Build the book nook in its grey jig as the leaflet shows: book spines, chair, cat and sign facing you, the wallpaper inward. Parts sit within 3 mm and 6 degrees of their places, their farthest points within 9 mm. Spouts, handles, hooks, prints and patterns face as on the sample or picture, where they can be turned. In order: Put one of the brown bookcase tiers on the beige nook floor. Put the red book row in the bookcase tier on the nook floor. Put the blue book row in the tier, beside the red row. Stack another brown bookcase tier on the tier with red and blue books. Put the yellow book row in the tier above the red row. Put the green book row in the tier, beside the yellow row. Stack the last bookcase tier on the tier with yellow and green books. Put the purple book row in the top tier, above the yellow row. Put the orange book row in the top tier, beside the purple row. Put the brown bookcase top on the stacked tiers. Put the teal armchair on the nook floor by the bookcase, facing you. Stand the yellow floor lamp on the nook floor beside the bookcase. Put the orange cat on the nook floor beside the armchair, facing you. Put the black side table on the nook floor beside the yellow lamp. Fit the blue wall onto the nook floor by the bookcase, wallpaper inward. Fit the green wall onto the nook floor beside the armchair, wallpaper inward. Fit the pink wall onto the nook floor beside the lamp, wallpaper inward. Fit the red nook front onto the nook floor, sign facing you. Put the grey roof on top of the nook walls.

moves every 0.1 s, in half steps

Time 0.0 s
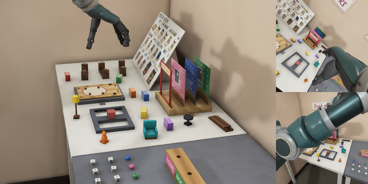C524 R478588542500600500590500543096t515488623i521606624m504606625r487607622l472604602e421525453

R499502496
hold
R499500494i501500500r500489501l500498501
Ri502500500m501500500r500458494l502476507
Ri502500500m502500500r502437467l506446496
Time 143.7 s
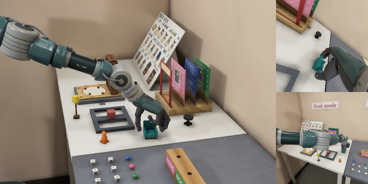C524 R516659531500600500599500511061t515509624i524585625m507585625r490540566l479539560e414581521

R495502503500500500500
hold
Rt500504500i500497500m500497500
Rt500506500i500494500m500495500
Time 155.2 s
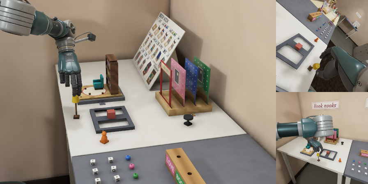C524 R447638565500600500532500405044t515518624i523576625m506576625r490540566l478539560e415562516

R498532508
R499534506
R498528502
R498520500
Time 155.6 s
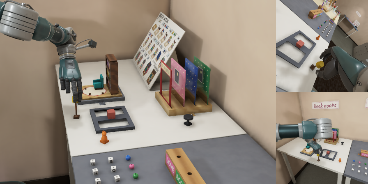C524 R447646565500600500530500405044t515518624i523576625m506576625r490540566l478539560e416566518

R496510501
hold
hold
Rt500503500i500497500m500497500
Rt500506500i500495500m500495500
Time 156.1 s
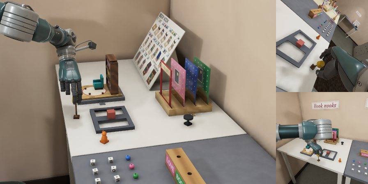C524 R447647565500600500530500405041t515519624i523575625m506575625r490540566l478539560e416566518

Rm500495500
Rt500505500i500495500m500495500
Rt500504500i500495500m500495500
Rt500504500i500495500m500495500
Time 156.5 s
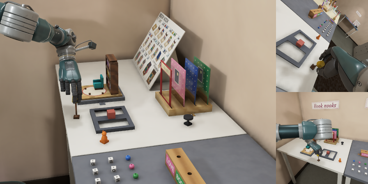C524 R447647565500600500530500405030t515524624i523569625m506569625r490540566l478539560e416566518

Rt500504500i500495500m500495500
Rt500504500i500495500m500495500
Rt500504500i500495500m500495500
Rt499500500i500495500m500499500
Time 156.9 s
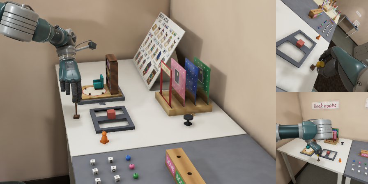C524 R447647565500600500530500405021t515528625i523563626m506563626r490540566l478539560e416566518

Rt500502499i500499499m500499499
Rt501512497i500496499m500495498r500500498l501500499
Rt502521493i499493497m500491496r500500497l501500497
Rt502519494i499492497
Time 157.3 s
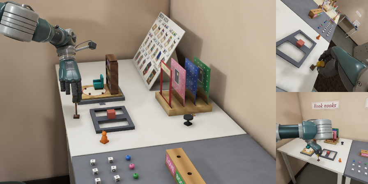C524 R447647565500600500530500405018t515530624i524562625m506563625r490540564l479539558e416566518

Ri498491497m499490496r500500497l501500497
Rr500500497l501500497
Rt501518494i498490497
Rr500500497l500500498
Rt502519494m500490496l500500498
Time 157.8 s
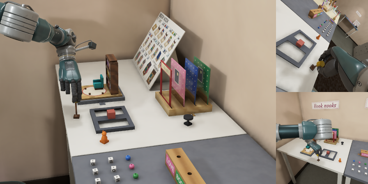C524 R447647565500600500530500405018t515530624i523562625m505563625r490540561l479539554e416566518

R500498502r500501497l500501498
R501486506l500501498
R503472513r500501498
R510472531e515486524
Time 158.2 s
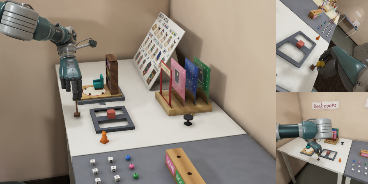C524 R448644566500600500530500405018t515530624i523562625m506563625r490541558l479540552e416565519

R519480551r500501499l500501499e526488542
R532484570500494500500
R539482584498486500500
R541482591498484502500t501519494r499501499l500501500
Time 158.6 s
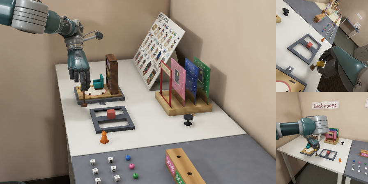C524 R453640578500600500533500406018t515530624i523562625m506563625r490541557l478541551e423564531

R541482593498482500500
R541484593498482500500e523490583
R540484589500484500500t502521493i499489496m500488495r500501499
R534486577500486500500
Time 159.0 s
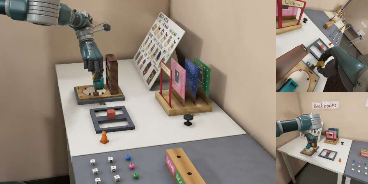C524 R464637600499600498547499412018t515530624i523562625m506563625r490542556l478542551e428563549

R526492561498488500500t502524492i498488496m500487495
R516500540500492498500t502524491m500487494
R507508522500496498500
hold
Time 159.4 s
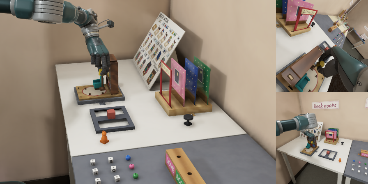C524 R468636609499600498552498414017t515530624i523562625m506563625r490543556l478542551e429564558

hold
R498500502
hold
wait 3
R498504502498502502500
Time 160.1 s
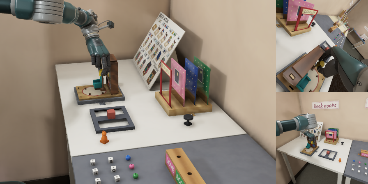C524 R468637610499600497552498415017t515530624i523562625m506563625r490543556l478542551e429564558

R497508503496504501500
R497510505
R497508503
R498506502
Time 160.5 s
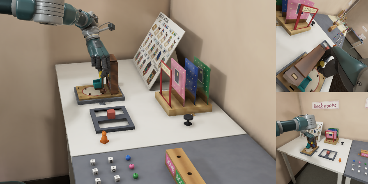C524 R468639610498600495551497414017t515530624i523562625m506563625r490543556l478542551e429565560

R498506500
R498508502
R498508502
R498510502
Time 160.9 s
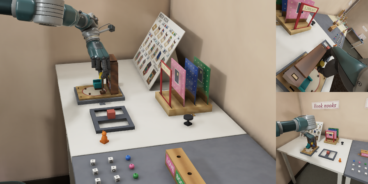C524 R468640610499600496551497414017t515530624i523562625m506563625r490543556l478542551e429566560

R498510502
R498508502
R498506502
hold
Rt503524492m499486494
hold
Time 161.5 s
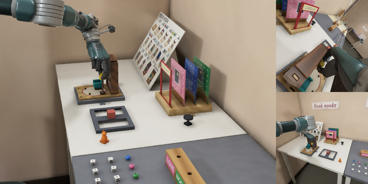C524 R468641610499600496550497414017t515531624i523562625m506563625r490543556l478542551e429567561

hold
R498502502t502512496i499494498m500493497
R498500502t501500500i501500500m501500500
R498498502t500499500i500501500m500501500
Rt500499500i500502500m500502500
Rt500499500i499502500m500502500
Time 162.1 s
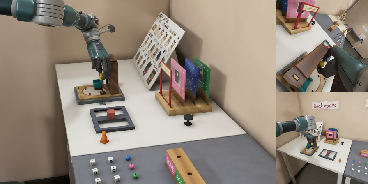C524 R468641610498600496551497414022t515528624i524564625m506565626r490543556l478542551e429567561

Rt500498500i500503500m500502500
Rt500492500i500507500m500507500r500499504l501498502
Rt500493500l500499503
Rt500495500i500505500r500498507l501498506
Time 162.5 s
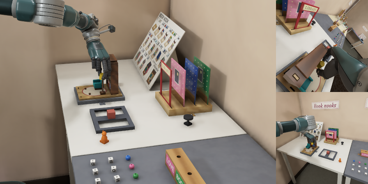C524 R468641610498600496551497414035t515522624i524571625m506572626r490542559l478541553e429567561

Rt500499500l500500504
Rr500501503l500500502
R498496502r500500502l500500502
R498482502r500500502
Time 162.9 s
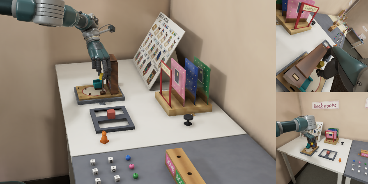C524 R468641610498600496551497414036t515521624i524572625m506572626r490541564l478540558e429567561

R498466500e502476498
R499462494l501500501
R500466484r500499501
R500472463
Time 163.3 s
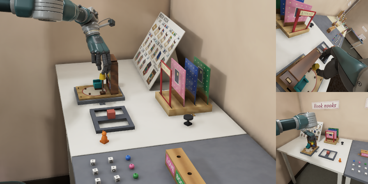C524 R468633607499600496551497414036t515521624i524572625m506572626r490540566l479540559e429562558

R503474439t500498500i500502500m500502500l500499501
R506486415
R507496401e485486419
R507510395e479488418
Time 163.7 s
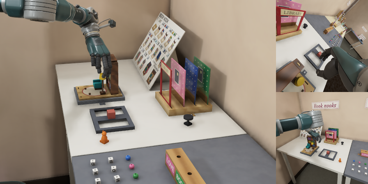C524 R470631588499600496551497414040t515520624i524574625m506574626r490540566l478539560e427558542

R506520397
R508524399500498500500
R508524399500494500500
R508524397502486498500e458500419
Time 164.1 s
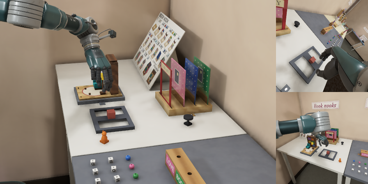C524 R473636565499600496554497416040t515520624i524574625m506574626r490540566l478539560e420559525

R508526397502478498500e451500417
R508524397502474498500e444500418
R508526397504474499500e443502426
R510524398504474499500e439506431
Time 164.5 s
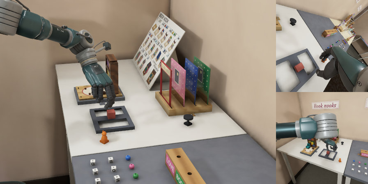C524 R475642545500600499567499426040t515520624i524574625m506574626r490540566l478539560e408559507

R508524399504476499500e441504440
R506524405502486500500
R508522418
R504520444
